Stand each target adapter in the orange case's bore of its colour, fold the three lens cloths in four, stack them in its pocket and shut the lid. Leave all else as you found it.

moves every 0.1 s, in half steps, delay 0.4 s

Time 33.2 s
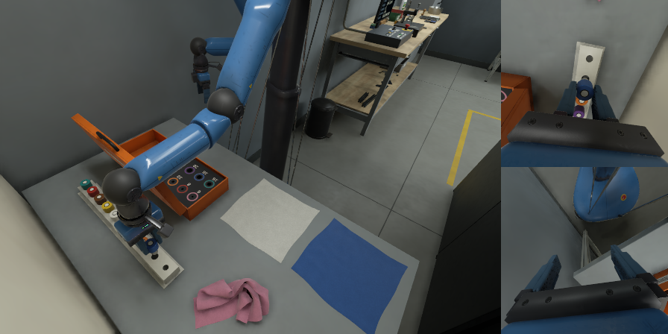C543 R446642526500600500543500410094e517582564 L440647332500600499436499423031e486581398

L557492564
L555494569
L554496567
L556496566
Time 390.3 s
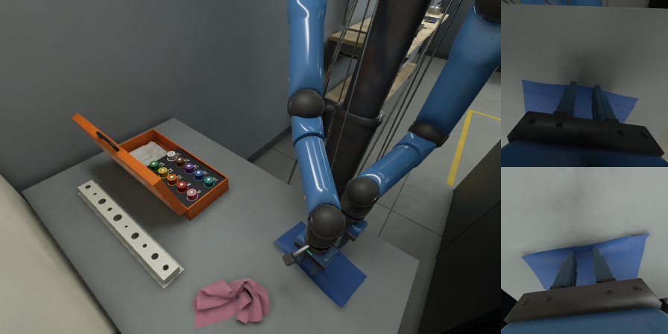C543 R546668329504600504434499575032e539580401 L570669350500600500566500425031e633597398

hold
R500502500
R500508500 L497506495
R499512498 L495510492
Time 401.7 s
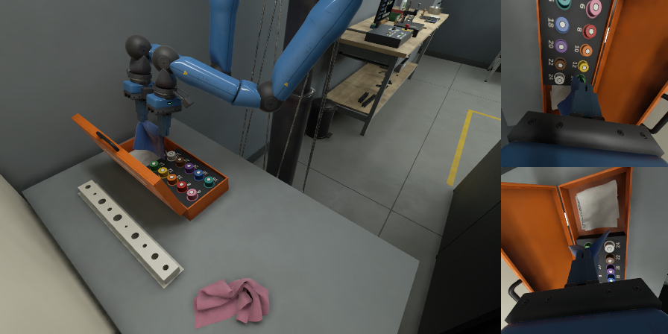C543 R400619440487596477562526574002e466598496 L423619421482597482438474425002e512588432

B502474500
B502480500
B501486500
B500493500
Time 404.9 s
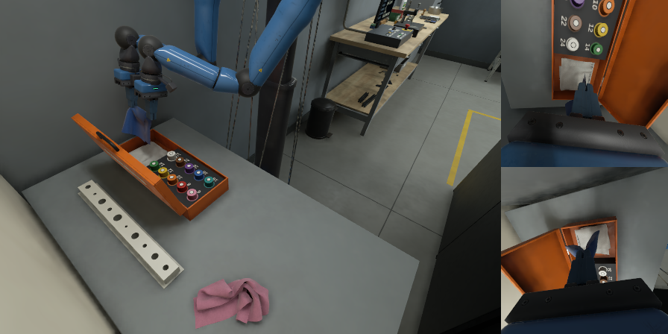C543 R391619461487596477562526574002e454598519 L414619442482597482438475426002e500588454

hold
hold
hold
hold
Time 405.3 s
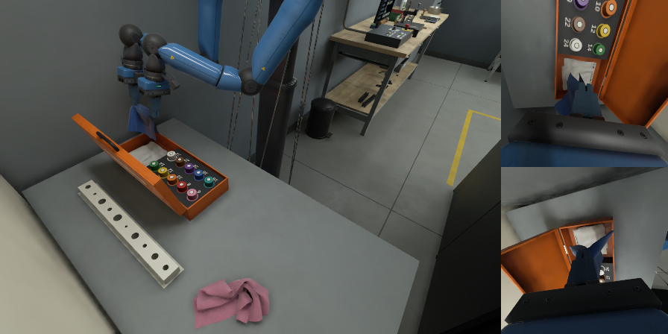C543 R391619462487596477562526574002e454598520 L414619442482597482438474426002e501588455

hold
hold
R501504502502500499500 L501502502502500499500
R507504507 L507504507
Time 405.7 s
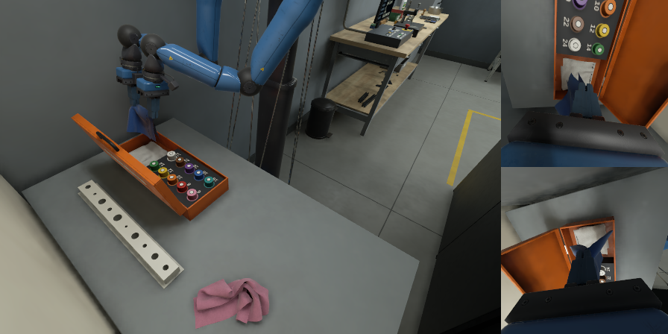C543 R391618462487596477562526574002e454598519 L414619443481597482438474426002e500588455

R517506515505500497500 L517508515502500496500
R525510524507500496500 L525512524506500494500
R529514531507500493500 L531514530507500493500
R533518534509500492500 L533516534509500492500
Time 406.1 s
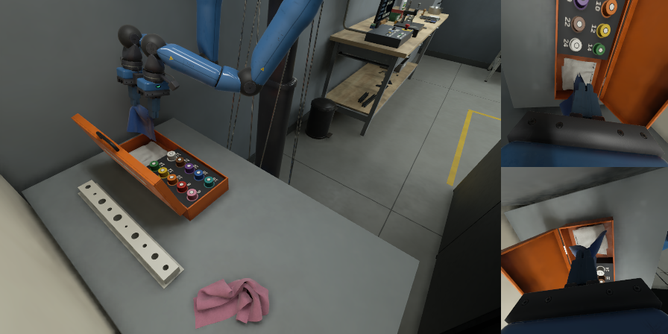C543 R392619463488597478562525574002e455599520 L414619443482597483438475425002e501588455

R532520532510500494500 L533518534509500492500
R529522531512500493500 L532522532509500492500
R527524532511500491500 L529524531511500491500
R527526532511500491500 L527524532511500491500
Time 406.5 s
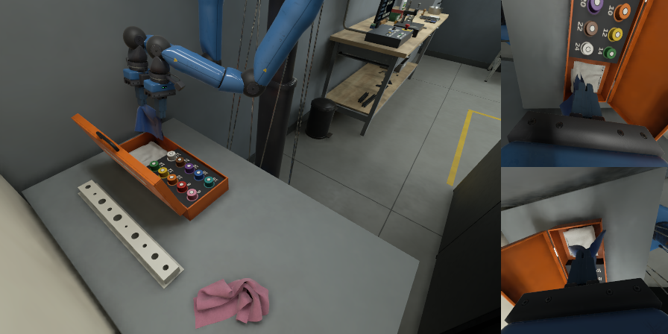C543 R398622469492598483563518576002e459599523 L421622450487598488437482424002e504590456

R527526532511500491500 L527526532511500491500
R527528532511500491500 L527528532511500491500
R523532528511500491500 L523532528511500491500
R519536523511500491500 L519534523512500490500
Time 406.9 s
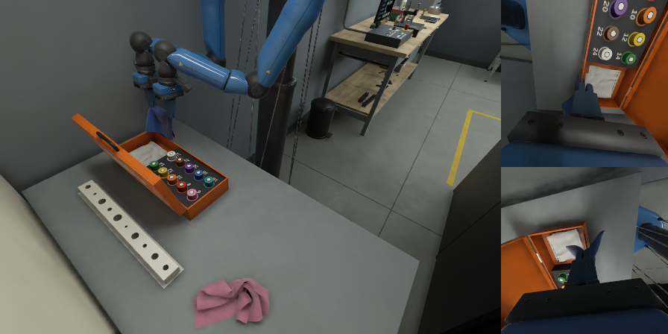C543 R404628476498600491564508577002e464599527 L427627457493600495436492423002e508591457

R514536519512500493500 L516536518512500490500
R511534514512500493500 L513536513512500490500
R508530509509500492500 L509530511509500492500
R507522507507500493500 L505522508507500496500
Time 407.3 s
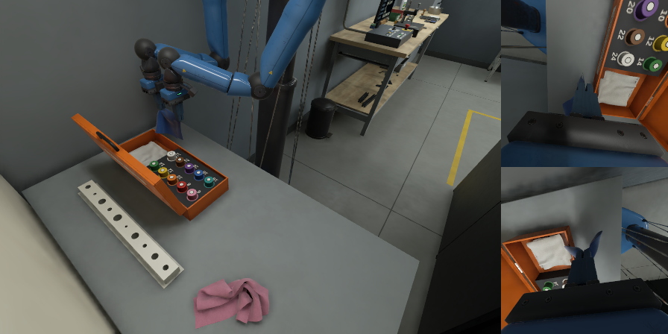C543 R409635482505600499564497577002e467599529 L433634463501600504436503423002e510592457

R504514507505500497500 L504514507505500497500
R503508505503500498500 L504508502503500498500
L501502502502500499500
R500500500
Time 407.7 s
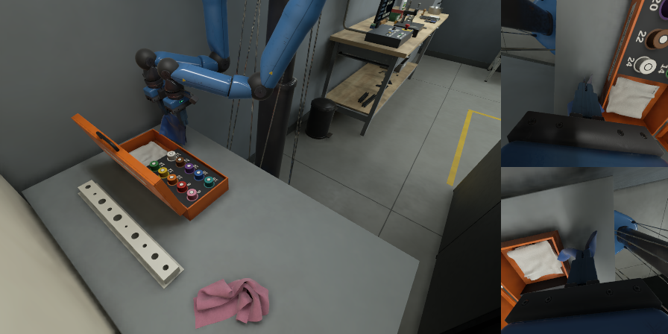C543 R412642485512599507563487576002e467599529 L435642466507599511437513424002e510592457

hold
hold
hold
hold
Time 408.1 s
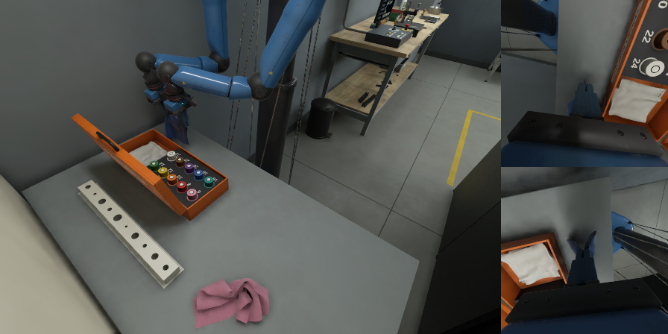C543 R412643485512599508563486576002e466599529 L435642466508599512437514424002e510592457

hold
R502498499 L503500501
hold
hold
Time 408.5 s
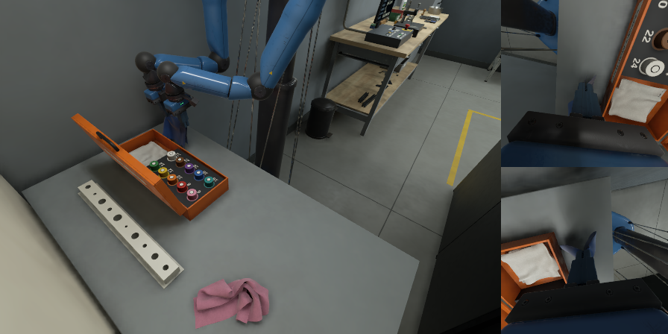C543 R412643485512599508563486576002e466599529 L435642466508599512437514424002e510592457

hold
hold
hold
hold
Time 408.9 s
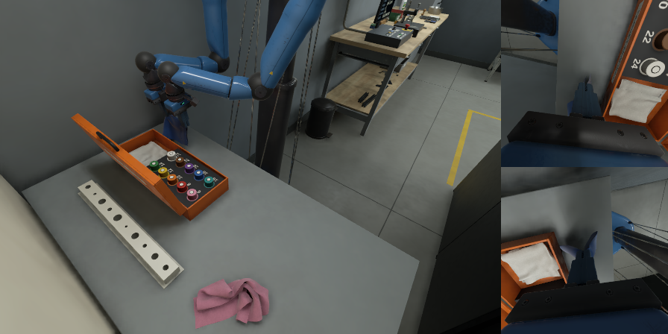C543 R412643485512599508563486576002e466599529 L435643466508599512437514424002e510592457

hold
hold
hold
hold
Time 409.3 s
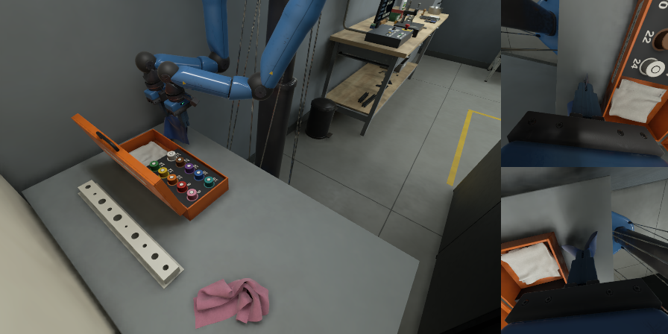C543 R412643485512599508563486576002e466599529 L435643466508599512437514424002e510592457

hold
hold
hold
hold
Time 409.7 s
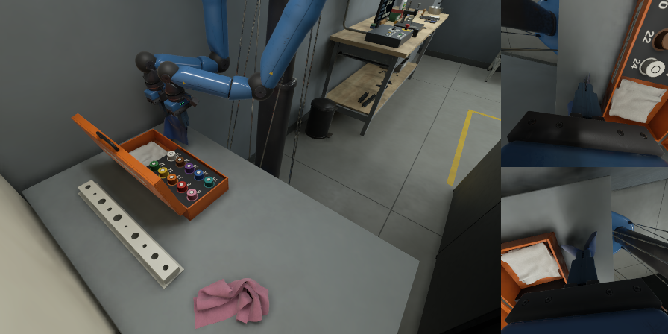C543 R412643485512599508563486576002e466599529 L435643466508599512437514424002e510592457

hold
hold
hold
hold
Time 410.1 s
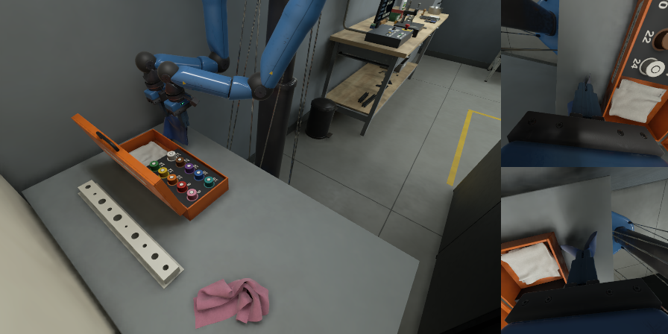C543 R412643485512599508563486576002e466599529 L435643466508599512437514424002e510592457

R499500498 L499500498
R495500496 L495500496
R492500491 L491500489
R489500486 L488502484
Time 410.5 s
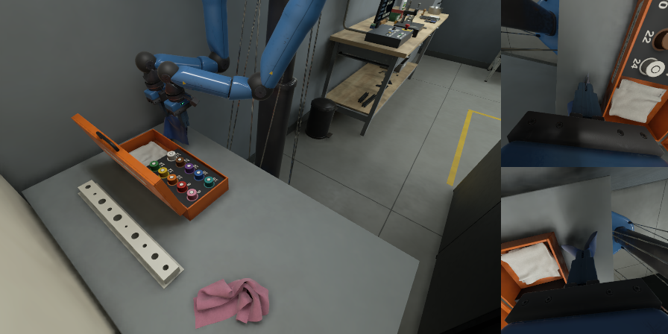C543 R412643485512599508563486576002e466599529 L435643466508599512437514424002e510592457

R484502482 L483502480
R479500478 L480502475
R476500473 L477502472498500501500
R475502471498500501500 L475502471
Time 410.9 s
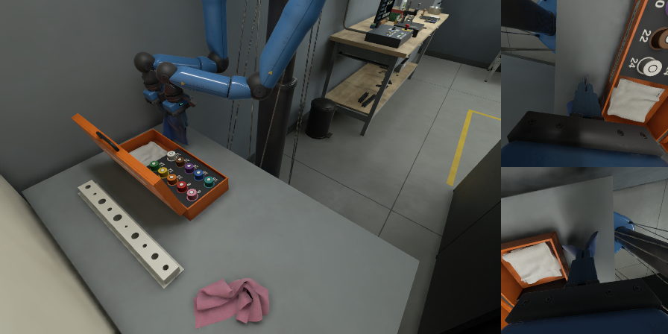C543 R410643483512599508563486576002e464599527 L433643464508599512437515424002e509592456

R475502471 L474502469498500501500
R474502469497500502500 L476502470497500502500
R475502468 L475502468
R476502470498500504500 L475502468497500502500
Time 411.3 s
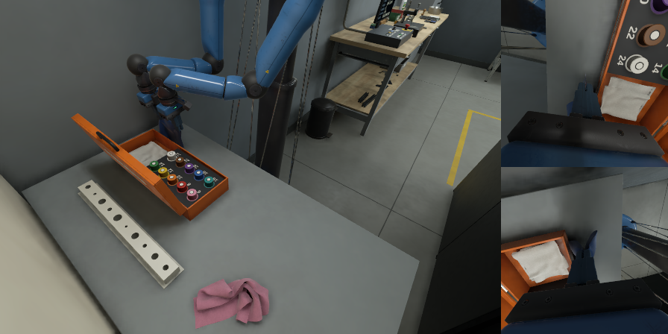C543 R405643477512599508563486576002e459599523 L428643458507599512437514424002e504589454

R474504469498500504500 L474502469498500504500
R474506469497500502500 L476506470498500504500
R476508470495500503500 L476510470495500503500
R476512470494500506500 L476512470493500504500
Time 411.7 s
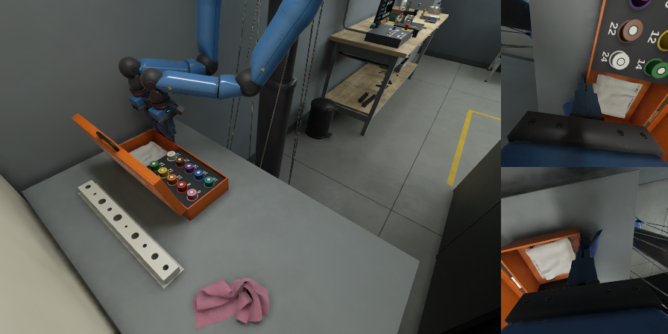C543 R399644471510599506563489577002e453598518 L423644451506599510437512423002e499587452

R475514471494500506500 L475512471494500506500
R475514471493500504500 L476514470496500505500
R478518473493500504500 L477518472493500504500
R480522475494500506500 L478522473492500505500
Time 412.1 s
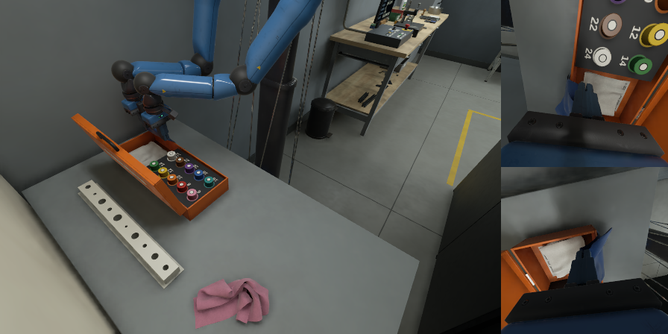C543 R394646464508600503564493577002e449597514 L417646444503600507436507423002e494584450

R481522477493500507500 L481522477493500507500
R483520480493500507500 L484520479494500506500
R488516484494500506500 L488518484494500506500
R491514489 L490514488495500503500
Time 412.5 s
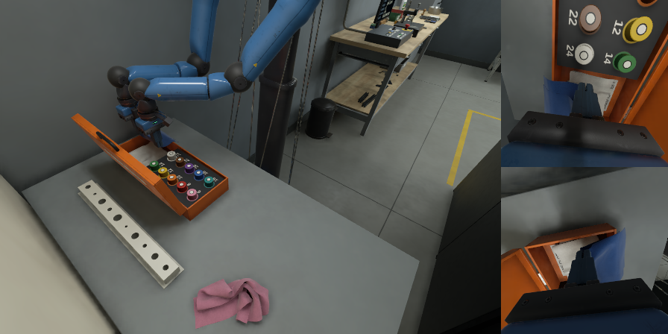C543 R389650458504600499564498577002e446597511 L412650438500600502436502423002e490581448

R493510493497500502500 L495508492497500502500
R495504496 L497504495
R499502498 L499504498498500501500
L500500500
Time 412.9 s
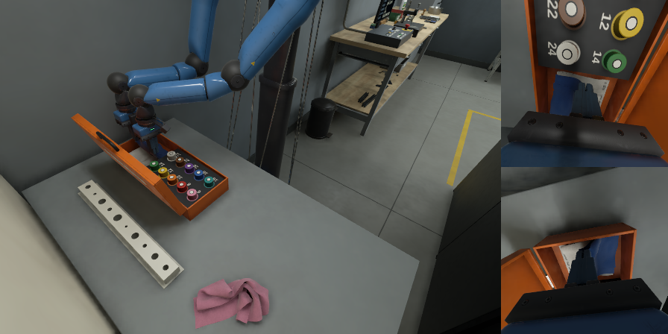C543 R386654454501600495564504577002e445596510 L409655435496600498436496423002e488579447

R500498500
hold
hold
R499502498 L499502498
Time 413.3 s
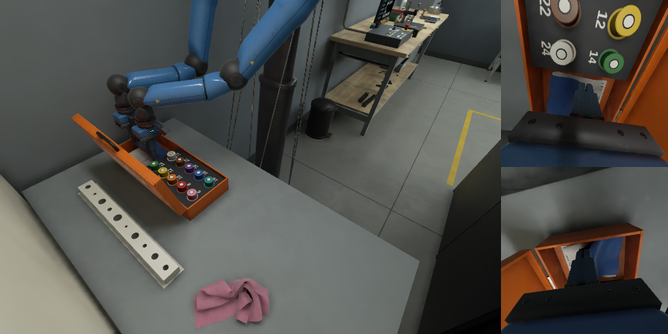C543 R385655453500600494564505577002e445596510 L408655434495600497436495423002e488579447

R498504497498500501500 L498506497
R494508494498500504500 L496510493498500501500
R493512493498500504500 L495514492497500502500
R494514490497500502500 L491516489496500505500
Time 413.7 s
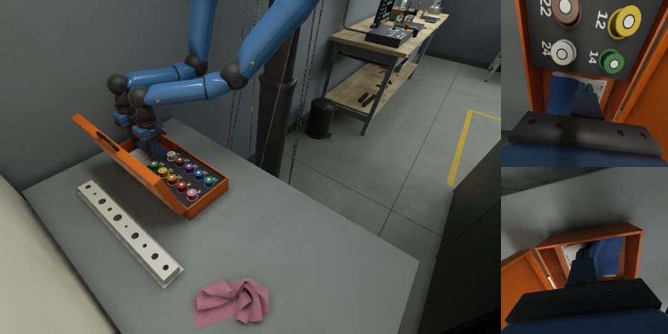C543 R385655453500600493564505577002e445596510 L408656434495600497436495423002e488579447

R493516488495500503500 L490520488496500505500
R490518488496500505500 L491520486495500503500
R489516486496500505500 L491520486
R490514488 L490518488497500502500
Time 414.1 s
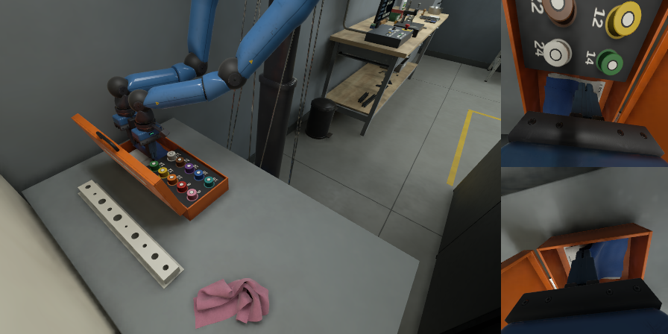C543 R384658451498600491564508577002e444596510 L407659432493600495437492423002e486578447

R492510491498500501500 L492514491
R493506493 L496510493
R495504496498500501500 L497506495
hold
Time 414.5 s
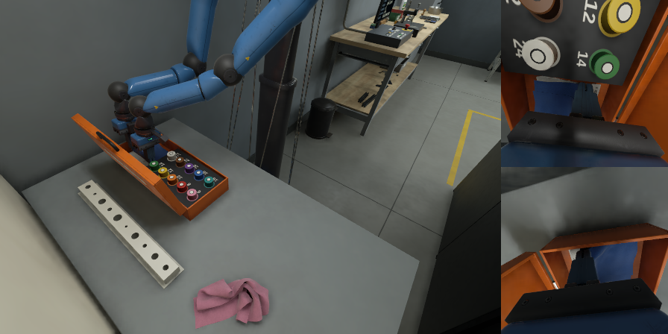C543 R381662448496599489563511577002e443595508 L405663429492599493437489423002e482574445

hold
hold
R503500501500500500514 L503498501498500501514
hold
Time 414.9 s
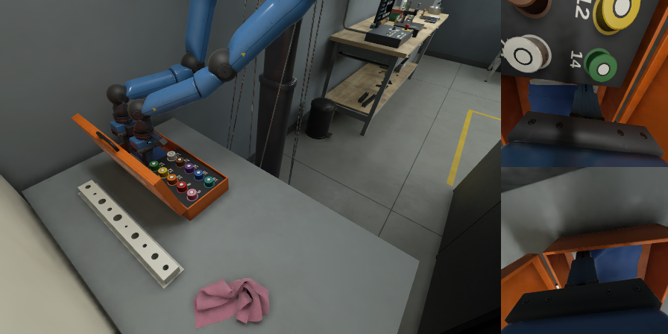C543 R380663447495599488563513576002e442595508 L404665428491599492437488423002e479571445

R502498499 L502498499
R500496500 L499496498
R497494495 L495494496501502502500
R493492493 L493492493
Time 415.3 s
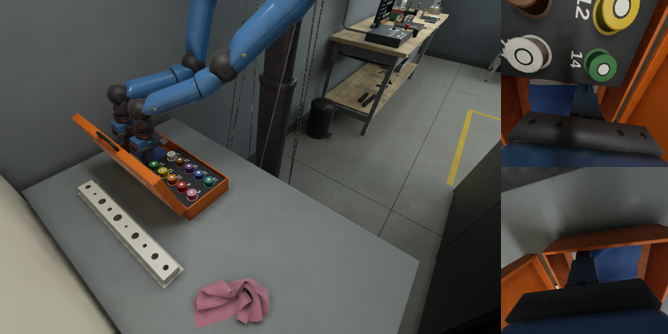C543 R380663447495599488563512576002e442595508 L404665428491599492437488424004e481572445

R491488489 L491488489498500501500
R491484489498502501500 L491484489497500502500
R495476492 L495476492
R498466497 L500466496
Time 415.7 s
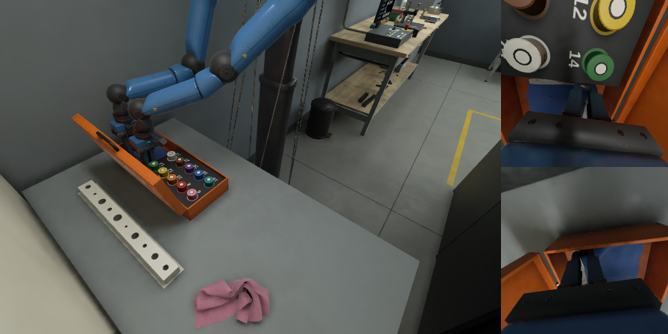C543 R380662446495599488563513576016e441595507 L403664427490599492436488424016e480572444

R504454502 L502452503502498499500
R509450511503500498504 L511444510502500496504
R516454518510500496500 L520446516506500494500
R518458522513500494508 L528454518510500489508
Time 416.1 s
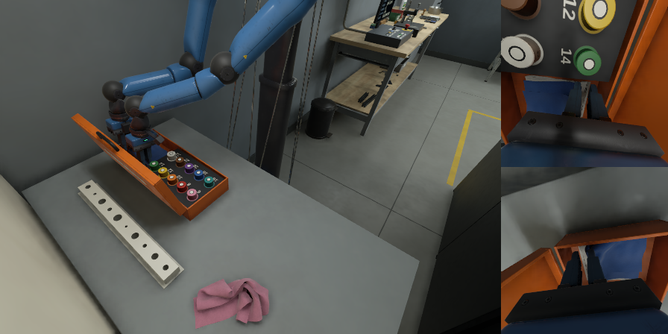C543 R378655445494599487564514576016e441594506 L402657425489599491436486424016e482574444

R520464525513500494500 L531460519510500489500
R522470527513500494500 L532464517508500490510
R526478531510500496500 L541474519506500491500
R529484534506500498504 L547482518504500495500
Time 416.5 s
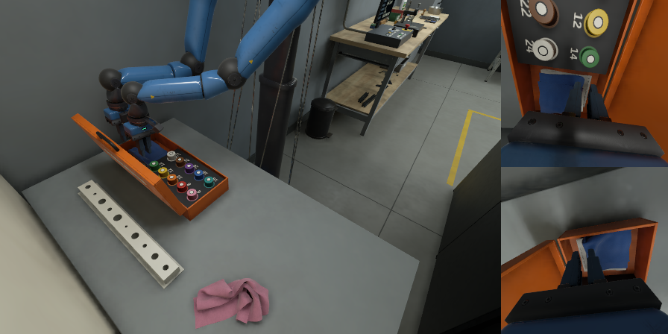C543 R381646448497600493564508576024e441595506 L405647428494600495436492424016e487578445

R530488536 L551490520
R532492536 L552492522502500499504
R532494536 L552494519
R531494537502500499504 L551496517
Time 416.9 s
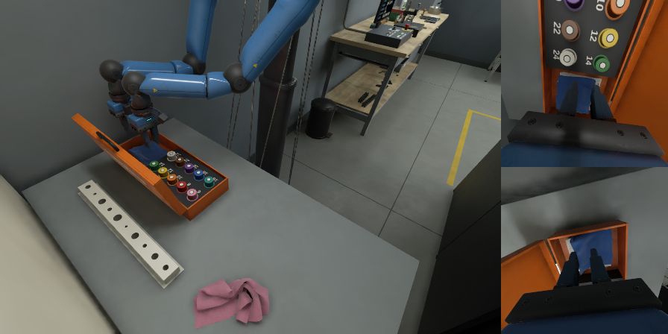C543 R387641455499600500564501577028e444596509 L414641432499600500436499423026e493583447

R530494536 L552496519
R529496534 L547494518
R518498522 L528496511
L509500504499500498503
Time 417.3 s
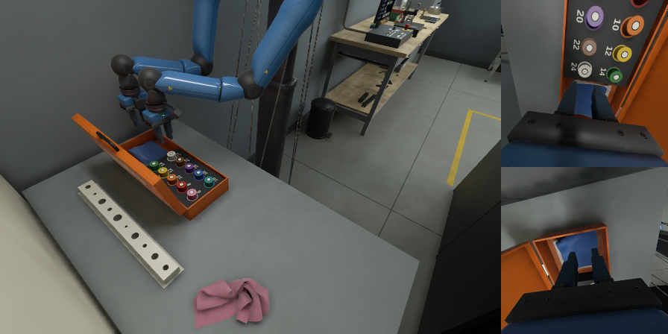C543 R394639464500600500564500577032e451598516 L427639437499600500436500423030e504589449

hold
L497500499500500500500
hold
L502500499500500500503
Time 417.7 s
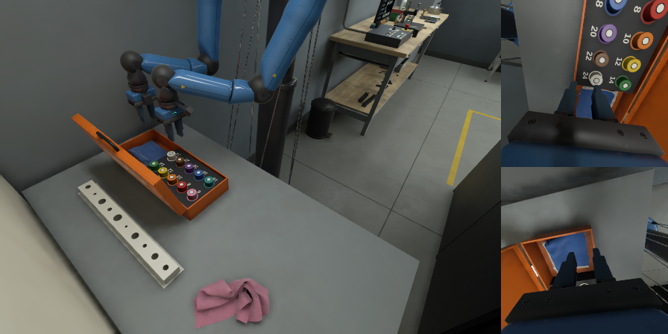C543 R398639468500600500564500577032e455598519 L432638439499600500436500423030e510592451

L503500501
R501498502
hold
hold
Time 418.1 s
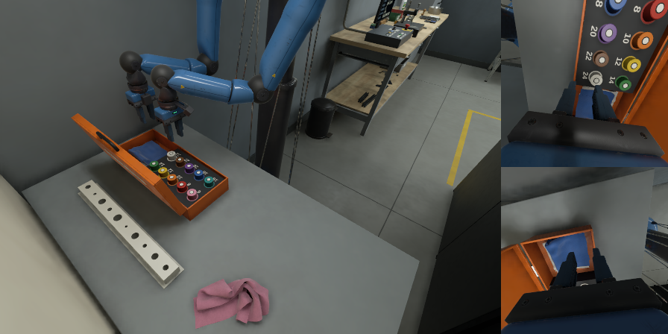C543 R397639467500600501564500577032e455598519 L432639439500600500436500423033e510592451

hold
hold
hold
R500502500
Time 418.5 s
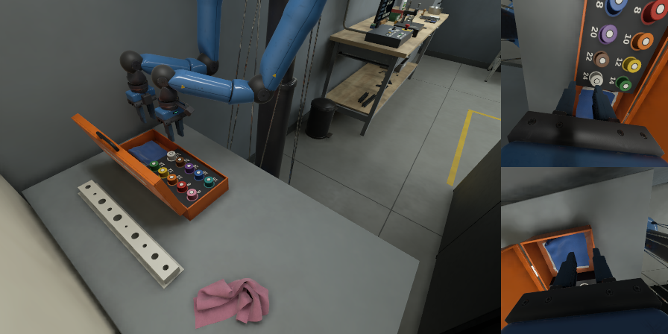C543 R397639467500600501564500577032e455598519 L432639439500600500436500423033e510592451

hold
R500500500
hold
hold
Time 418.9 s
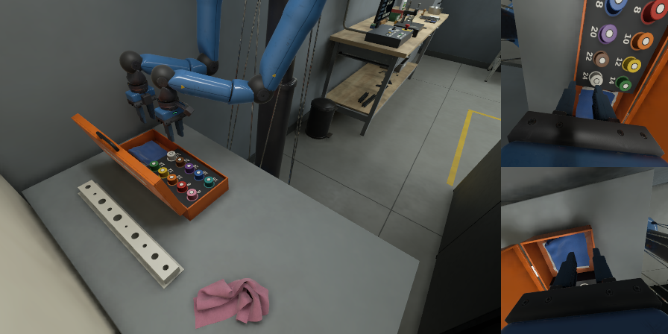C543 R397639467500600501564500577032e455598519 L432639439500600500436500423033e510592451

B500502500
B501508500
B502517500
B503527500
B505536501
B506543501
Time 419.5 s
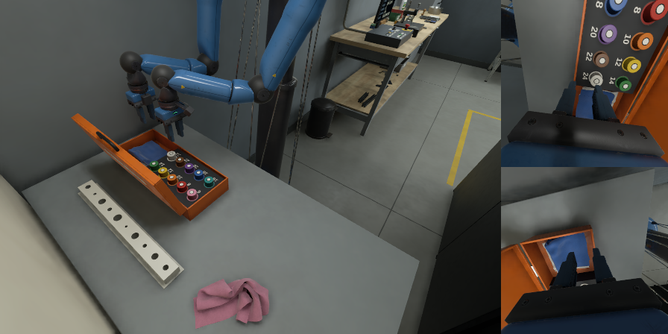C543 R398639467500600500564500577032e456598518 L433639438500600500436500423033e511592450

B507549501
B507555500
B508560500
B508562501
